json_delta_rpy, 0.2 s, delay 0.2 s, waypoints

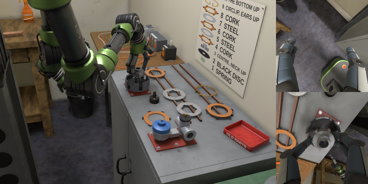R 424 187 991, -1 -1 -100, -85 -52 1, 51, tips 0 -34 145, 12 34 147, -12 34 147. L 145 509 738, 33 33 -88, 63 -77 -5, 126, tips 0 75 145, 12 -74 147, -12 -74 147. Base. Camera 86 -822 1500, 27 82 -50, 95 -31 2

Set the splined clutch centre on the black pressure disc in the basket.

{"right": {"position": {"x": -1.4, "y": 1.0, "z": -14.6}, "grip": 0.29, "thumb": {"thumb_x": 0.0, "thumb_y": 26.9, "thumb_z": -8.0}, "index": {"index_x": 0.0, "index_y": -22.7, "index_z": -5.2}, "middle": {"middle_x": 0.0, "middle_y": -22.8, "middle_z": -5.2}}, "left": {"position": {"x": -0.3, "y": 0.0, "z": 0.1}, "rotation": {"roll": 0.6, "pitch": -0.3, "yaw": -0.4}}, "base": {"forward": 0.0, "left": -0.1, "turn_left": 0.0}}
